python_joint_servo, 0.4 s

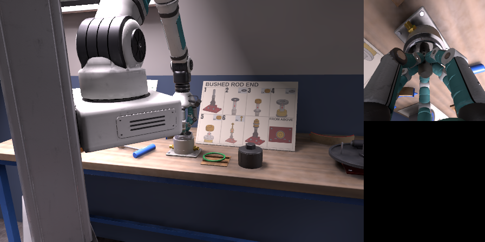R joints -46 44 101 1 35 -87, 430 393 931, -1 0 -100, -68 73 1, 16, tips 0 -14 146, 15 -5 146, 10 14 146, -10 14 146, -14 -4 146. Torso joints 798. Camera -113 -629 1268, 45 86 -26, 88 -47 -4
arm.servo_j([-0.809, 0.767, 1.759, 0.017, 0.617, -1.522])
arm.gripper.move(0.016)
arm.move_thumb(0.000, -0.014, 0.146)
arm.move_index(0.015, -0.005, 0.146)
arm.move_middle(0.010, 0.014, 0.146)
arm.move_ring(-0.010, 0.014, 0.146)
arm.move_little(-0.014, -0.004, 0.146)
torso.move(0.798)

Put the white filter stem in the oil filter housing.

arm.servo_j([-0.809, 0.773, 1.758, 0.017, 0.611, -1.522])
arm.gripper.move(0.002)
arm.move_thumb(0.000, -0.007, 0.142)
arm.move_index(0.003, 0.000, 0.139)
arm.move_middle(0.003, 0.003, 0.139)
arm.move_ring(-0.002, 0.005, 0.140)
arm.move_little(-0.003, 0.000, 0.140)
